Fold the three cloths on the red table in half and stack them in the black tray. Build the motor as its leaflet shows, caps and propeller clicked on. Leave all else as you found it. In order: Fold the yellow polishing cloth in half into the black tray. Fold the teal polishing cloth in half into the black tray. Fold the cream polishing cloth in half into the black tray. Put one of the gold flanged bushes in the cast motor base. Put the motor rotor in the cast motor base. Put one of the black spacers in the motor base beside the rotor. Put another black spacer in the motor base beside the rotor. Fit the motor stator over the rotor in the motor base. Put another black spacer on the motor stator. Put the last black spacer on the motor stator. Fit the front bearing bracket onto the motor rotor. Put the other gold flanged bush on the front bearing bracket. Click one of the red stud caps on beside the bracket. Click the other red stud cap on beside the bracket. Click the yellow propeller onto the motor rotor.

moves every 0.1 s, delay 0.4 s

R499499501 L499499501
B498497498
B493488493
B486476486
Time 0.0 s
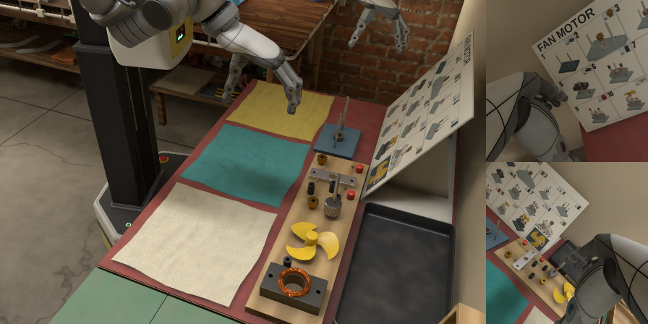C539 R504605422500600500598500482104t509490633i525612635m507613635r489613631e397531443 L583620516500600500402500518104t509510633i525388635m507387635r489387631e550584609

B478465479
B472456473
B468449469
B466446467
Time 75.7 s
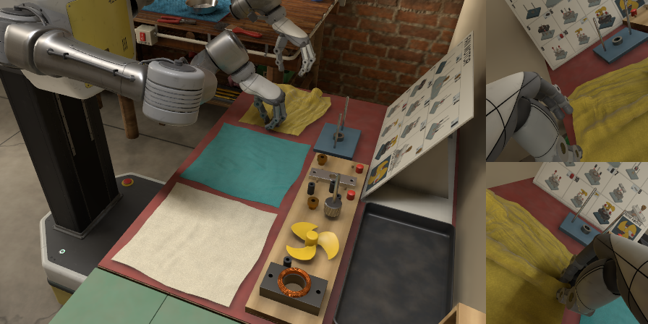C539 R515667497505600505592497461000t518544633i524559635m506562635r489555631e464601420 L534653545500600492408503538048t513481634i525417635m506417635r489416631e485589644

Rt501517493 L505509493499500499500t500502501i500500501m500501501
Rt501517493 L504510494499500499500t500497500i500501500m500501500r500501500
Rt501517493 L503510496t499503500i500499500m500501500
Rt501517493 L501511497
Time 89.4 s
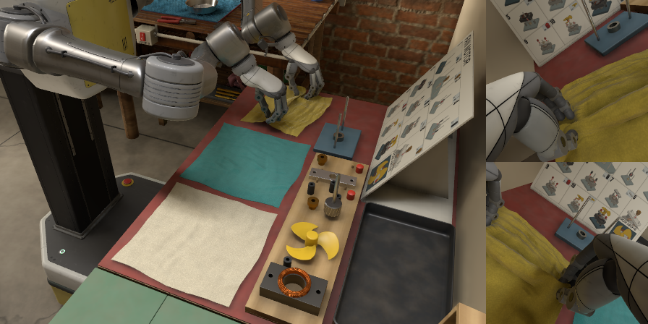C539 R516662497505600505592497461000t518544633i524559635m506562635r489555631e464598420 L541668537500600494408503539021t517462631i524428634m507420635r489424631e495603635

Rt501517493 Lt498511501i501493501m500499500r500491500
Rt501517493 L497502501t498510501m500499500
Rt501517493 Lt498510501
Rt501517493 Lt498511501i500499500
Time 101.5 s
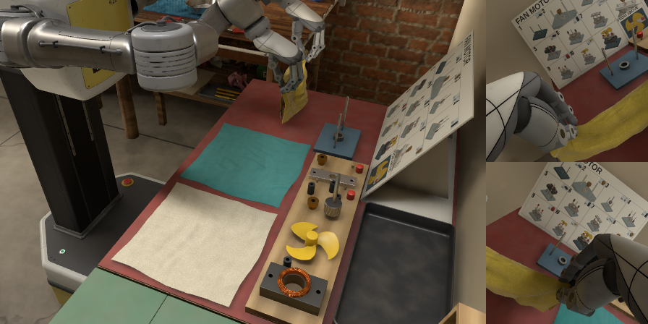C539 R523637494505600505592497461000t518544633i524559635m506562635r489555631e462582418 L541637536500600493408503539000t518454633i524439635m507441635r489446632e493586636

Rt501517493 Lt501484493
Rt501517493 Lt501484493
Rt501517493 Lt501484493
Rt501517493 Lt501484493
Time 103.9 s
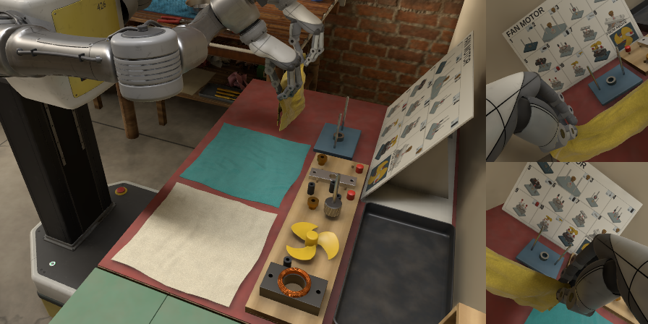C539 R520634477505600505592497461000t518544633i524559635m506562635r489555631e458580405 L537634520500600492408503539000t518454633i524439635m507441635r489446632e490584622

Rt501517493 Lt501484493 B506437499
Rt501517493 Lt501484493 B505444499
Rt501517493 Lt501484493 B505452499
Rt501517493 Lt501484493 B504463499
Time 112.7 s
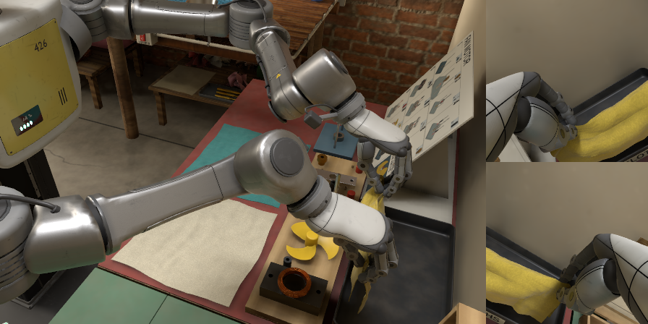C539 R543636353522598503591481462000t518545633i524560635m506562636r489555631e426594325 L561636395514598483410519538000t518454633i524439635m507441635r489446632e501599499

R489498503t501517493 L490498504t501484493 B510500500
R492500502t501517493 L492499502t501484493 B507500500
Rt501517493 Lt501484493
Rt501517493 L497499501t501484493
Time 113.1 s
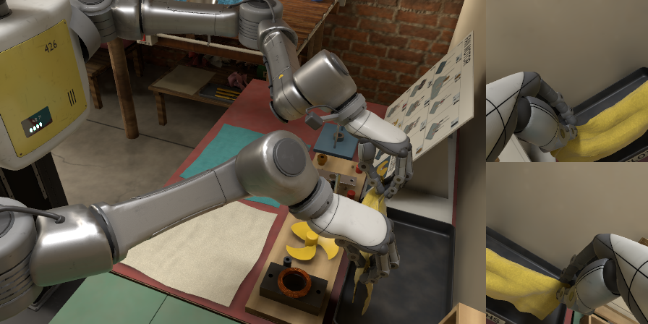C539 R544636353522598503591481462000t518545633i524560635m506562636r489555631e429593321 L561636396514598483409519538000t518454633i524439635m507441635r489446632e506599501

Rt501517493 Lt501484493
Rt501517493 Lt501484493
Rt501517493 L500499500t501484493
Rt501517493 Lt501484493
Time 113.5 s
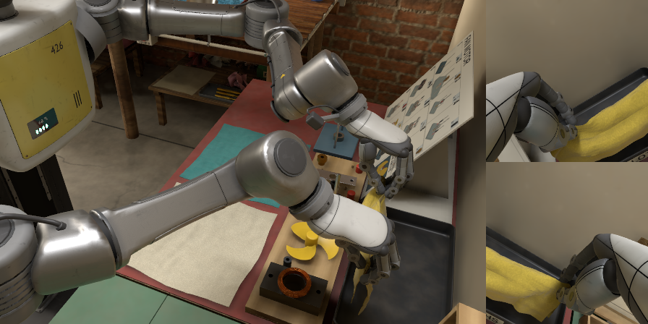C539 R544636353522598503591481462000t518545633i524560635m506562636r489555631e430593318 L561636395514598483409519538000t518454633i524439635m507441635r489446632e509599501

Rt501517493 Lt501484493
Rt501517493 Lt501484493
Rt501517493 Lt501484493
Rt501517493 Lt501484493
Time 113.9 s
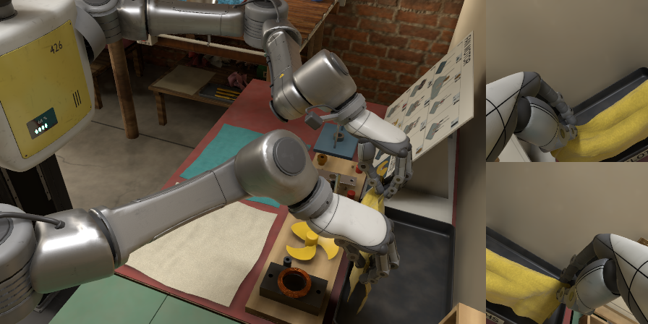C539 R543636353522598503591481462000t518545633i524560635m506562636r489555631e430593318 L561636395514598483409519538000t518454633i524439635m507441635r489446632e509599501

Rt501517493 Lt501484493
Rt501517493 Lt501484493
Rt501517493 Lt501484493
Rt501517493 Lt501484493
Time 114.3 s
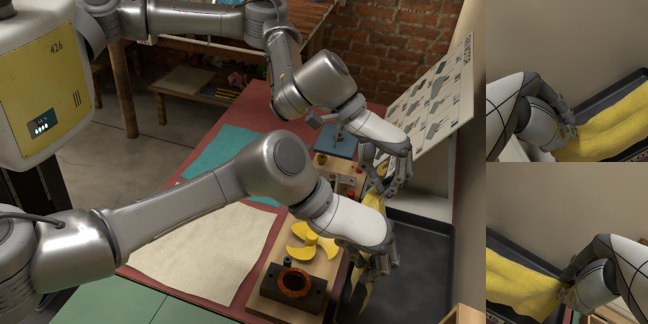C539 R543636353522598503591481462000t518545633i524560635m506562636r489555631e430593318 L561636395514598483409519538000t518454633i524439635m507441635r489446632e509599501

R499500501t501517493 L499500501t501484493
R498501501500500501500t501517493 L498501501t501484493
R498503501t501517493 L498503501501501501500t501484493
R498503501500500502500t501517493 L498504501501501502500t501484493
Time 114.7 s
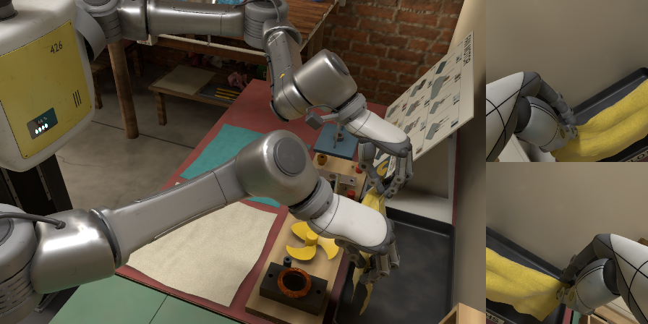C539 R543636353522598503591481462000t518545633i524560635m506562636r489555631e430593318 L561636395514598483409519538000t518454633i524439635m507441635r489446632e509599501

R499505502500500502500t501517493 L499506501502502502500t501484493
R499506502500500503500t501517493 L499507501502502502500t501484493
R500508501500501503500t501517493 L500507501502502502500t501484493
R501507500t501517493 L501507500501502502500t501484493
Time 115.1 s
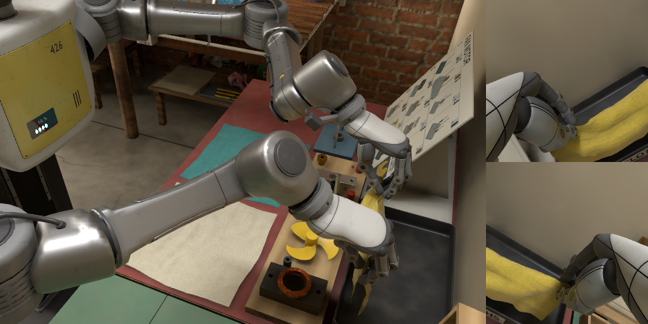C539 R543637353521598503591482462000t518545633i524560635m506562636r489555631e430593318 L561637396513598484410518538000t518454633i524439635m507441635r489446632e509599501

R504507499500500501500t501517493 L504507499t501484493
R506506497t501517493 L506507498500501501500t501484493
R508506496500500501500t501517493 L508506497500501500500t501484493
R509506496t501517493 L509506496500502500500t501484493
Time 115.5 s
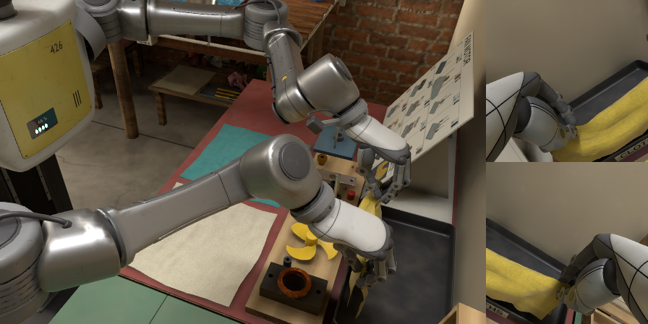C539 R543640354517598503591485462000t518545633i524560635m506562636r489555631e431594319 L561639396510598486410515541000t518454633i524439635m507441635r489446632e509600500

R509506497t501517493 L509506496t501484493
R508506497500500500500t501517493 L508507497501501501500t501484493
R507506497500500501500t501517493 L507506497501501501500t501484493
R507507497t501517493 L507506497t501484493
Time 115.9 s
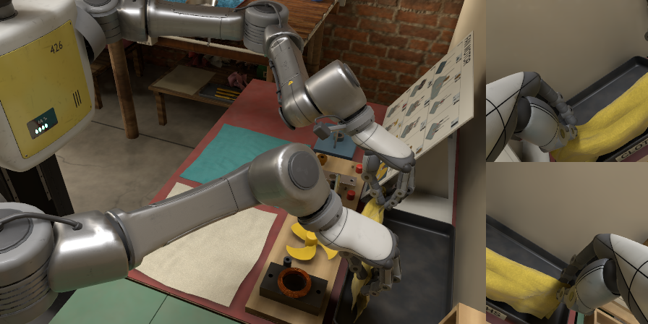C539 R545643353515599503591487462000t518545633i524560635m506562636r489555631e433595321 L563643395508599486410513543000t518454633i524439635m507441635r489446632e509601499

R507507497t501517493 L507506497500501500500t501484493
R506507497500500500500t501517493 L506507497501502500500t501484493
R506506497500500501500t501517493 L507507498t501484493
R507506497t501517493 L507506497501501500500t501484493
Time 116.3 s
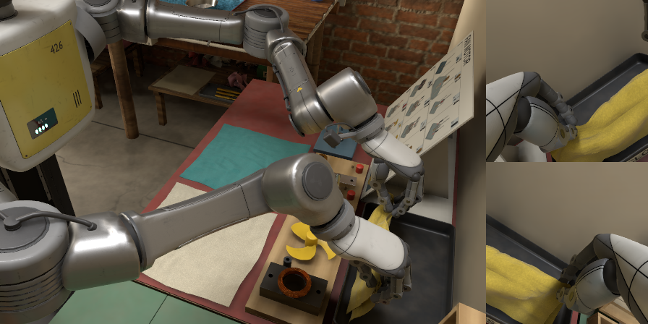C539 R550646351514599503592488462000t518545633i524560635m506562636r489555631e436597324 L567646393506599487411511545000t518454633i524439635m507441635r489446632e508602495

R507506498t501517493 L506507497500501500500t501484493
R506507498t501517493 L506507497500502500500t501484493
R506507497500500501500t501517493 L507507498t501484493
R506506497t501517493 L506506498501501500500t501484493
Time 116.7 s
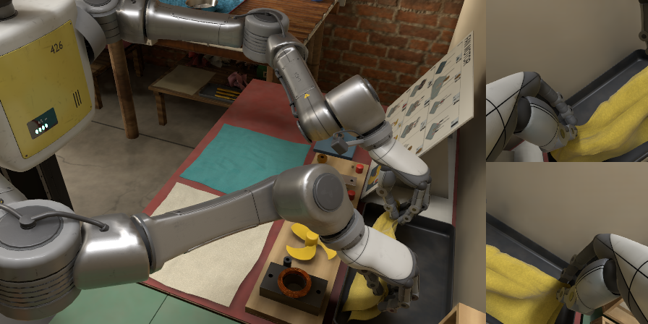C539 R553650349513599503592490462000t518544633i524560635m506562636r489555631e438599326 L570650392505599489412510547000t518454633i524439635m507441635r489446632e508603492

R504503499t501517493e507500508 L503504499t501484493
R501501500t501517493 Lt501484493e500497493
Rt501517493 Lt501484493
Rt501517493 Lt501484493
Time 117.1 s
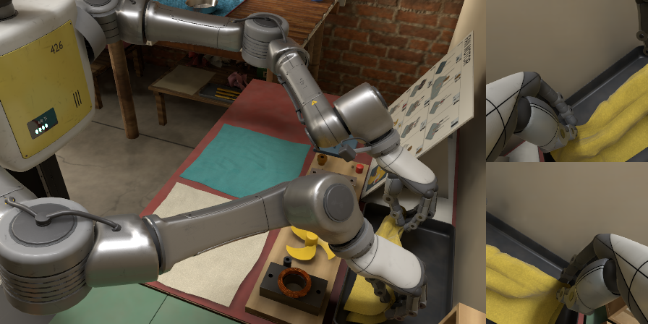C539 R555652348512599503592490462000t518544633i524560635m506562636r489555631e440600329 L573653391505599489413509549000t518454633i524439635m507441635r489446632e508605489

Rt501517493 Lt501484493
Rt501517493 Lt501484493
Rt501517493 Lt501484493
Rt501517493 Lt501484493
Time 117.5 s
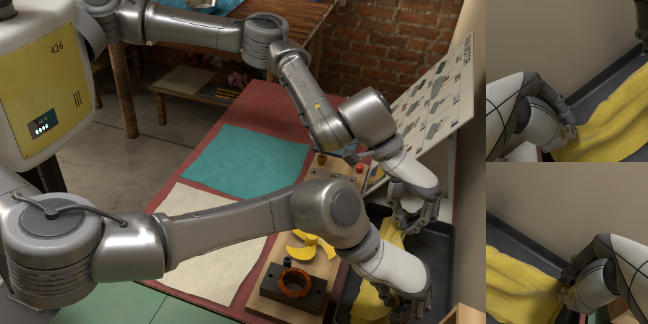C539 R557654348511599503592491462000t518544633i524560635m506562636r489555631e441600330 L575654390504599490413509549000t518454633i524439635m507441635r489446632e508604487

R501501499t501517493 L501501500500501500500t501484493
R503505498t501517493 L504505499t501484493
R505507498500500501500t501517493 L506507498500501501500t501484493
R506507498t501517493 L505507497t501484493
R506506498t501517493 L505506497500501500500t501484493
R504506498t501517493 L505506498t501484493
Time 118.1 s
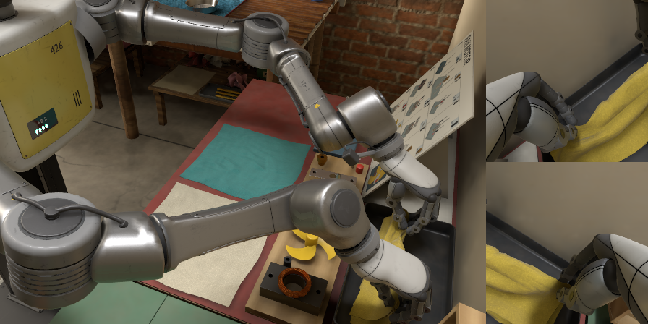C539 R557654348511599503592491462000t518544633i524560635m506562636r489555631e442600330 L575654390504599490413509549000t518454633i524439635m507441635r489446632e508604487

R505506498t501517493 L505506498500501500500t501484493
R505506498t501517493 L505506498500502500500t501484493
R505507498t501517493 L505507499t501484493
R505506498500500500500t501517493 L505507498500501500500t501484493
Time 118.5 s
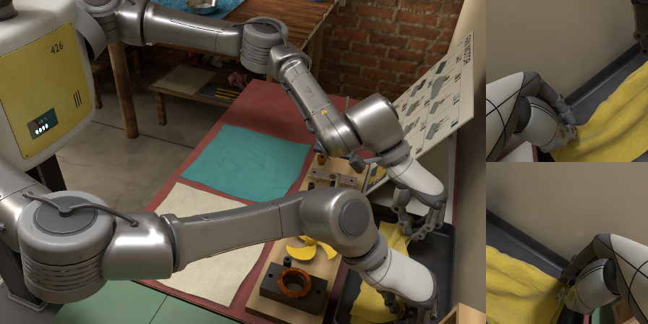C539 R560657347510599504592492462000t518544633i524560635m506562636r489555631e444602333 L577657389503599490414508551000t518454633i524439635m507441635r489446632e507606484

R505506498t501517493 L505506498t501484493
R504505498t501517493 L504505498500501500500t501484493
R503504499t501517493 L502504499t501484493
R502502499t501517493 L502502500t501484493
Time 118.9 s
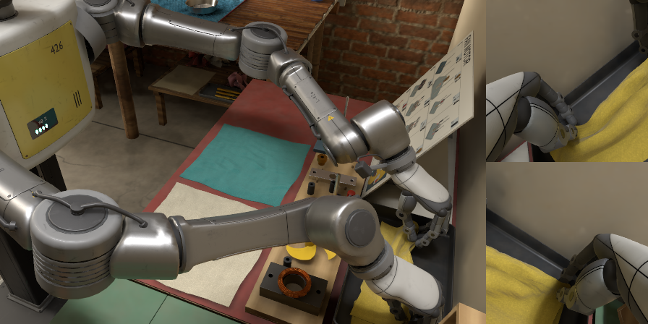C539 R563661345510599504592492462000t518544633i524560635m506562636r489555631e446604336 L580661388502599490415507553000t518454633i524439635m507441635r489446632e506607480

Rt501517493 Lt501484493
Rt501517493 L499499500t501484493
R498499501t501517493 L498499500t501484493m499506497
R498499501500500501500t501517493 Lt501484493
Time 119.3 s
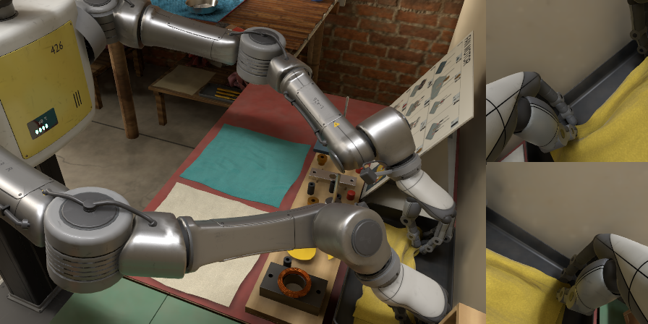C539 R565664344510599504592492462000t518544633i524560635m506562636r489555631e448606339 L583664387502599490416507554000t518454633i524439635m507441635r489446632e505609476

Rt501517493 Lt501484493
Rt501517493 Lt501484493
Rt501517493 Lt501484493
Rt501517493 Lt501484493
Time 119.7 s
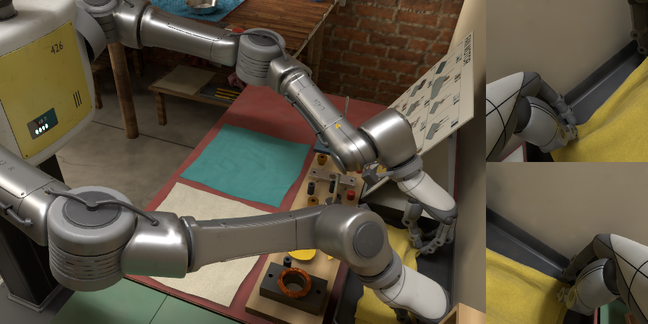C539 R566664344510599504592492462000t518544633i524560635m506562636r489555631e448606340 L583664386502599490416507554000t518454633i524439635m506441635r489446632e505609475

Rt501517493 Lt501484493
Rt501517493 L497499502t501484493
R498499501t501517493 Lt501484493
Rt501517493 Lt501484493
Rt501517493 Lt501484493
Rt501517493 Lt501484493
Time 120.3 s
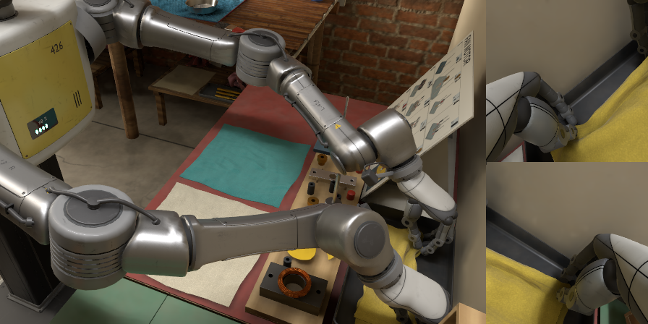C539 R566664344509600504592493462000t518544633i524560635m506562636r489555631e448606340 L583664386502599490416507554000t518454633i524439635m506442635r489446632e505609475

Rt501515494i499488496 Lt501485494i499511496m500505498r500499500
Rt500508497i500493498m500495498r500503500 Lt500493498i500507498m500502499r500496500
Rt499497500i500501499m500500499r500508500 Lt499504500i500500499m501497500r500492500
Rt499493501i500505500m500503499r500510500 Lt498509501i500496500m501494500r500490500
Rt499492501i500506500 Lt498510501i500494500m501494500
Li500495501
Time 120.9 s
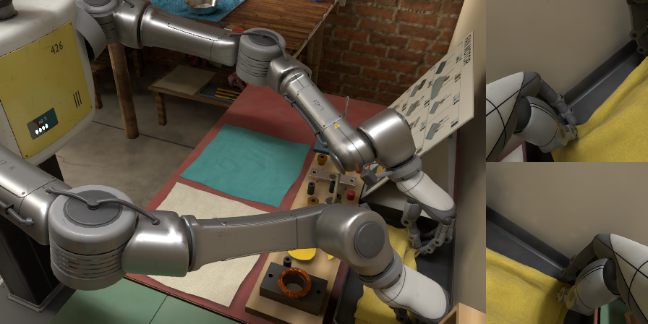C539 R565664344509600504592493462000t518544633i525559635m506562636r489555631e448606340 L583664387502599490416507554000t518454633i525440635m506442635r489446632e505609476

Ri500503500m500502500r500503500 L499498501t499504501i500497501m500497501r500497500
R499498501t499497500i500503500m500503500r500503500 L499498500t499503500i500497500m500497500r500497500
R500497500i500503500r500503500 L499497500t500503500i500497500m500497500r500496500
Rt499495500i500505500m500505500r500505500 L499497500t499504500i500496500m500496500r500495500
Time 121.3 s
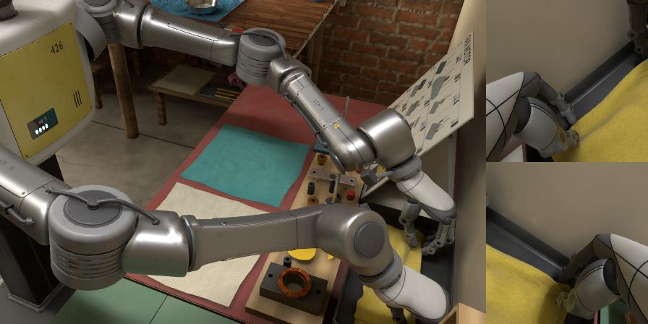C539 R565664344509600504592493462011t516537634i525564635m506565635r489565631e448606340 L583664387502599490416507554011t516463634i525436635m507436635r489435632e505609476

R499496500t500497500i500503500m500503500r500503500 L500496500t500502500i500498500m500498500r500498500
R500495500t499496500i500503500m500503500r500504500 L500496500t499503500i500497500m500497500r500497500
R500494500t500498500i500502500 L500495500
R501494500 L501494501
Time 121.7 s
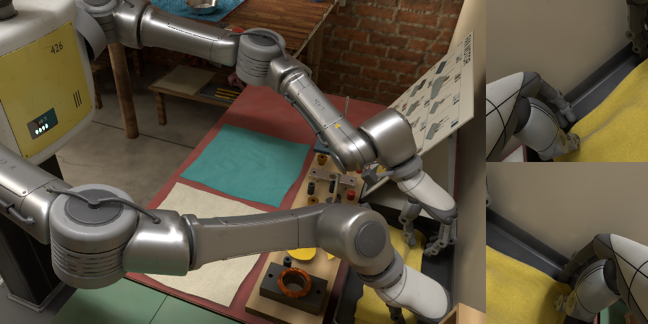C539 R566664344509600504592493462018t516534634i525568635m506568635r489568631e448606341 L583664386502599490416507554018t516467634i525432635m507432635r489432632e505609475

R500493500m500501500 L500492500
R500492500 L500491500
R499490500 L499490500
R499489500 L499489501
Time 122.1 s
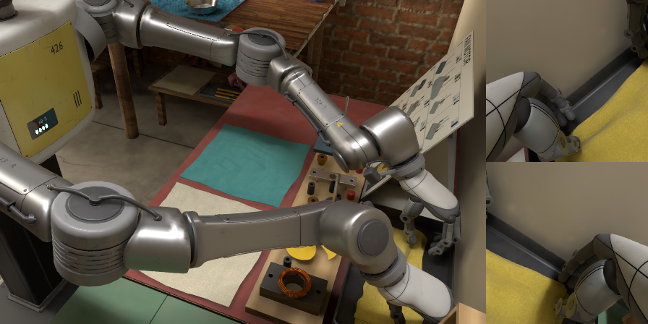C539 R566662344509600504592493462025t515530634i525571635m506571635r489572631e449605341 L584663386502599490416507554025t515470634i525429635m507429635r489428632e505608474

R498487501t500499500i500501500m500501500 L498487502t500501500i500499500m500498500r500499500
R497485501 L497485502
R495483502t500497500i500503500m500503500r500503500 L495483502t500503500i500497500m500497500r500497500
R494482503 L494481502
